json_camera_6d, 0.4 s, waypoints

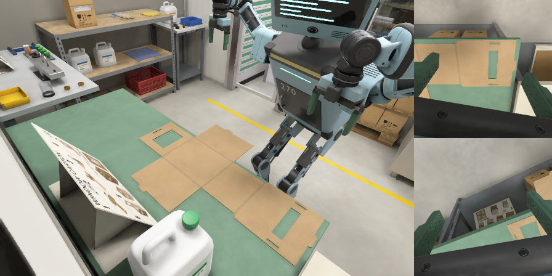R 53 -461 1161, -4 78 63, 55 54 -64, 110. L 354 -52 697, -5 78 63, 55 54 -64, 110. Base. Camera 1503, 4 -78 -63
{"right": {"position": [0.053, -0.461, 1.161], "rotation": [0.836, -0.314, 0.450, 0.547, 0.543, -0.637], "gripper": 0.110}, "left": {"position": [0.354, -0.052, 0.697], "rotation": [0.836, -0.314, 0.450, 0.547, 0.544, -0.636], "gripper": 0.110}, "base": [0.000, 0.000, 0.000]}

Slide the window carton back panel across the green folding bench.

{"right": {"position": [0.050, -0.461, 1.162], "rotation": [0.854, -0.288, 0.432, 0.518, 0.542, -0.662], "gripper": 0.110}, "left": {"position": [0.354, -0.052, 0.697], "rotation": [0.836, -0.314, 0.450, 0.547, 0.544, -0.636], "gripper": 0.110}, "base": [0.000, 0.000, 0.000]}
